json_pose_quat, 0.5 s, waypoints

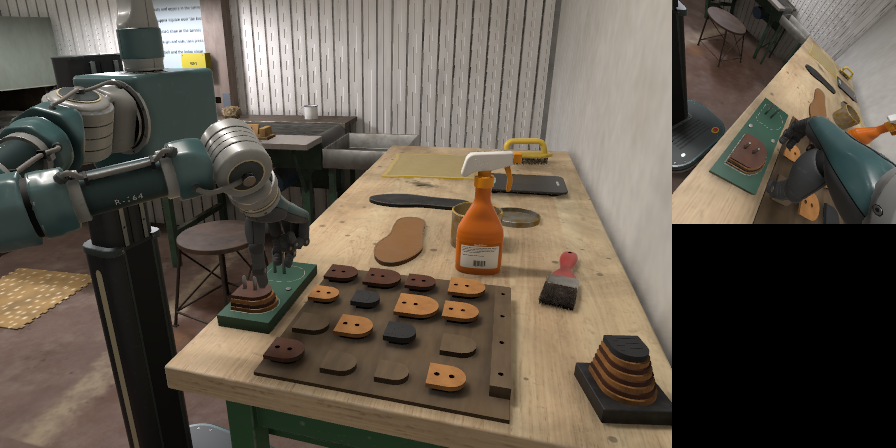R 384 -131 989, 0 0 -100, -14 99 0, 57, tips 15 10 124, 23 83 125, 6 83 126, -10 40 66, -21 39 59. Camera 781 -703 1314, -42 84 -35, 90 44 -3
{"arm": {"position": [0.384, -0.131, 0.989], "rotation": [0.000, -0.071, 0.998, -0.002], "gripper": 0.057, "thumb": [0.015, 0.010, 0.124], "index": [0.023, 0.083, 0.125], "middle": [0.006, 0.083, 0.126], "ring": [-0.010, 0.040, 0.066], "little": [-0.021, 0.039, 0.059]}}

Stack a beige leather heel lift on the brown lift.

{"arm": {"position": [0.504, -0.127, 0.954], "rotation": [0.005, -0.066, 0.998, -0.004], "thumb": [0.015, 0.011, 0.124], "index": [0.023, 0.082, 0.125], "middle": [0.006, 0.082, 0.126]}}
